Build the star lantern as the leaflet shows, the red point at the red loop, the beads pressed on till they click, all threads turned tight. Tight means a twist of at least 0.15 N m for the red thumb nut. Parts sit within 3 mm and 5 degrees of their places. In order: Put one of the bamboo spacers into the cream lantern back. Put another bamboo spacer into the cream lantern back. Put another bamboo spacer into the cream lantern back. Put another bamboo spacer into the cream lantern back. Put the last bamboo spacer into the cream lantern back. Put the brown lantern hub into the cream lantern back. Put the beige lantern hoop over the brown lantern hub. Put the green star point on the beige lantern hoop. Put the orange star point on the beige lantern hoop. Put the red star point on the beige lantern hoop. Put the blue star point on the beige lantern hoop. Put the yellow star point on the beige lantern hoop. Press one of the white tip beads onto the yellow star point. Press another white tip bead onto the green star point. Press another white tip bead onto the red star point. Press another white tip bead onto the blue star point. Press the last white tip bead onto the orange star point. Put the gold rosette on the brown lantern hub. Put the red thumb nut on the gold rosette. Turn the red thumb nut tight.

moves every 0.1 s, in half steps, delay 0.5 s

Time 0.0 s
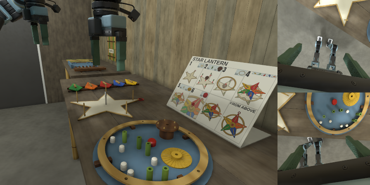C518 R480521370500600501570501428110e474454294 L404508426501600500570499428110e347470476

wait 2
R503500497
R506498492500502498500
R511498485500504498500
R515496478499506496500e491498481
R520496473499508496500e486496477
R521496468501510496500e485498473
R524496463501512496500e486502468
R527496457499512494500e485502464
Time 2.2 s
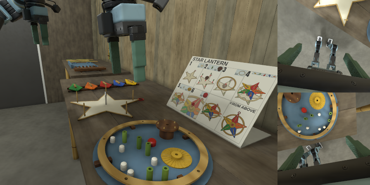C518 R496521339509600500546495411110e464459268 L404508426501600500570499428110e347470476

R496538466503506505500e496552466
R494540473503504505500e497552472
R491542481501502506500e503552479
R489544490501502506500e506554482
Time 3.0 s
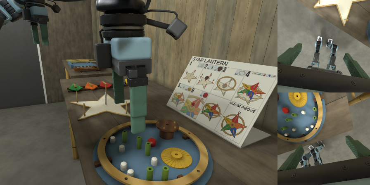C518 R497535320504600503533502406110e459478250 L404508426501600500570499428110e347470476

R487534513500492502500e515542503
R488530517500492502500e518540508
R488526519499490502500e521536509
R488524519498490500500e519528510
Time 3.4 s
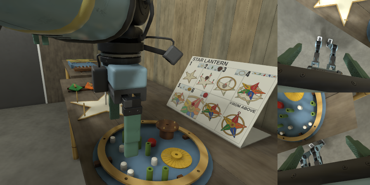C518 R495544319500600505534505406110e461490247 L404508426501600500570499428110e347470476

R490520519498490500500e520522514
R490518519498490499500e519522512
R492516516498490499500e518518514
R494512516498490499500e517514510
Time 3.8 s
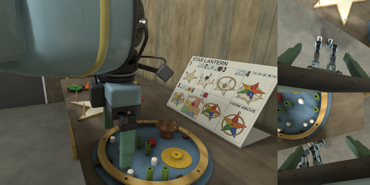C518 R492551323497600505539506408110e464499248 L404508426501600500570499428110e347470476

R493510514498490499500e515510511
R495508514497492497500e515506511
R495508512498494499500e513504509
R496506509498494499500e512504507
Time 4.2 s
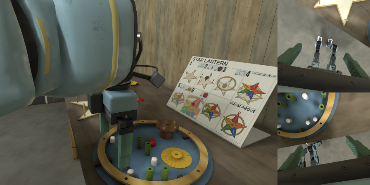C518 R490555327497600503546504412110e468504251 L404508426501600500570499428110e347470476

R498504507500494498500e510504506
R499502506500496498500e505502505
R499502504500498498500e505502505
hold
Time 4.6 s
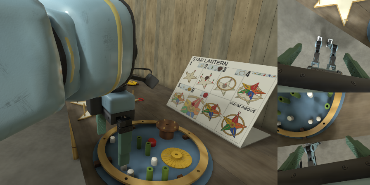C518 R488557329499600501552502415110e472507254 L404508426501600500570499428110e347470476

hold
hold
hold
B503503501
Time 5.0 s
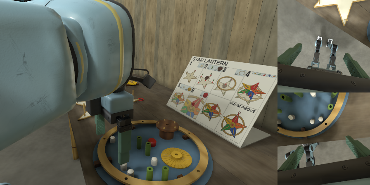C518 R488558331500600500555500417110e473507255 L404508426501600500570499428110e347470476

B511509503
B521517505
R500500508498498500500 B529524507
B535529508
B538532509
B538532509
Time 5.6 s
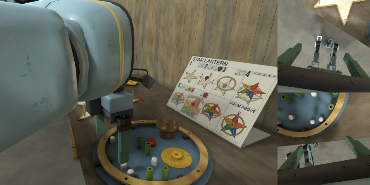C518 R488558331500600500555500417110e474508256 L404508426501600500570499428110e347470477

B534530509
B529525507
B521518505
B512510503
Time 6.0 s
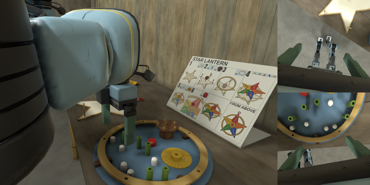C518 R489558349500600500558500418110e477508273 L404508442501600500571499430110e346470491

R501500494
hold
hold
hold
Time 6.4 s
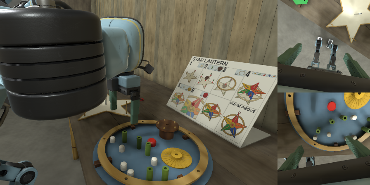C518 R491558373500600500560500420110e481508296 L403508464501600500573499431110e344470511

hold
hold
hold
R500508500500500500460 L486496511500502500460
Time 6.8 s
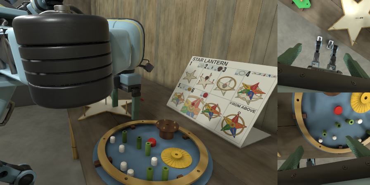C518 R492558377500600500560500420110e482508301 L403508467501600500573499432110e344470515

R500518500500500500460 L470498528500504500460
R500538500500500500460 L446512550500506500460
R501556498 L429530566500508500460e410544530
R501552498 L425552571500510500461e397556527
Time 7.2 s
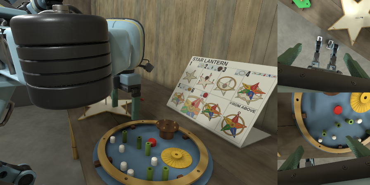C518 R492558377500600500560500420110e481508300 L403508467501600500573499432110e344470514

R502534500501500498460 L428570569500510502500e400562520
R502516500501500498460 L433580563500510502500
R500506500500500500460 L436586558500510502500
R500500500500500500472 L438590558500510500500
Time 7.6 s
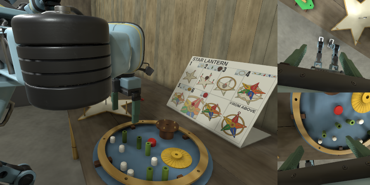C518 R492562376500600500560500420110e481508300 L397509473501600500571499430079e336473517

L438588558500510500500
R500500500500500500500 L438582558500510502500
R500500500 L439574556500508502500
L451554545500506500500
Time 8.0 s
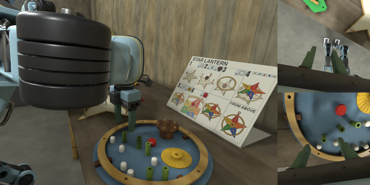C518 R492571376501600500560500420064e481508300 L381523488501600500566499425040e314487522

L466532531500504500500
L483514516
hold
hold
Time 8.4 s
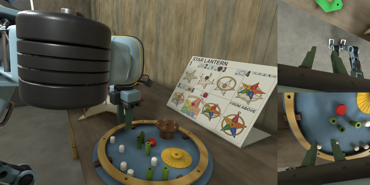C518 R492571376501600500560500420036e481508300 L368542500500600500560500420040e294501519

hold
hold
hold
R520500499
